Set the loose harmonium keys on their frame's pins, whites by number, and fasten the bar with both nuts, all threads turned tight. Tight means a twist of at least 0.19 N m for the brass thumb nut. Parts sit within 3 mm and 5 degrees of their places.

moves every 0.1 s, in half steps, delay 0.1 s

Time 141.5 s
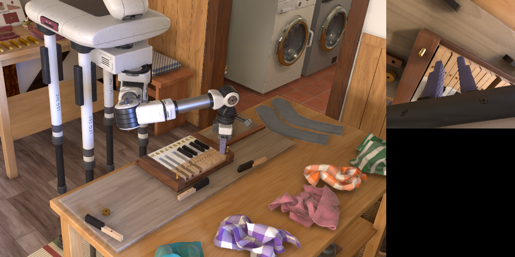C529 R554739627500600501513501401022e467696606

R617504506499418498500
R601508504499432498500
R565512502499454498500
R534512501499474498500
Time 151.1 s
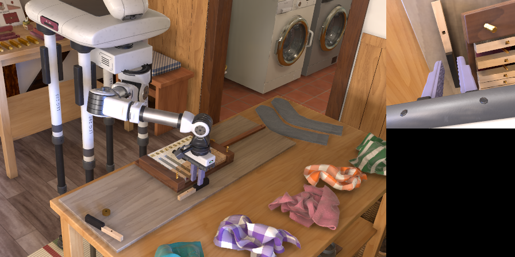C529 R523750586501600501429500570022e435688609

R498518501
R498510501
R500504500
hold
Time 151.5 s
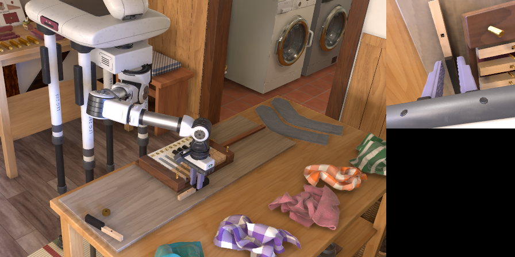C529 R523752586501600501429500570022e435689609

R500500500500500500485
hold
hold
hold
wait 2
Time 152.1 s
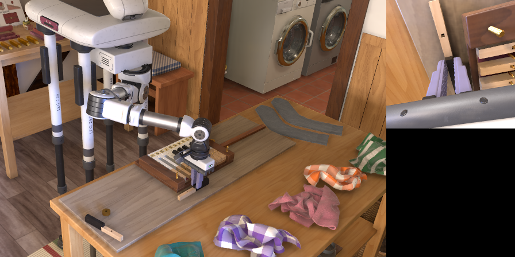C529 R523752586501600501429500570011e435689609

hold
hold
R500488500
R500470500500498500500
R495440507500488500500
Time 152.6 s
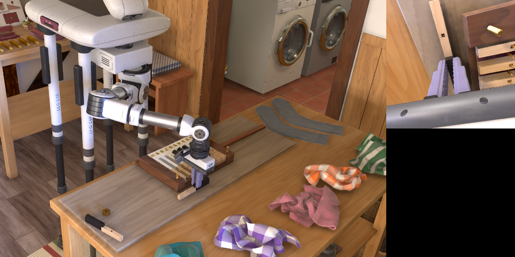C529 R523750586501600501428500570010e435688609

R490418516498474501500
R479420532500446500500
R468436546500422500500e464492513
R460464555500406500500e455512511
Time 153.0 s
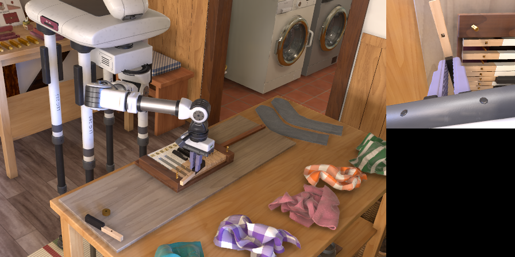C529 R519734593501600500408501539010e430682612

R458488559500398500500e452524507
R457500562501394502500e454530506
R457504562501396502500e458534505
R462516556501406502500
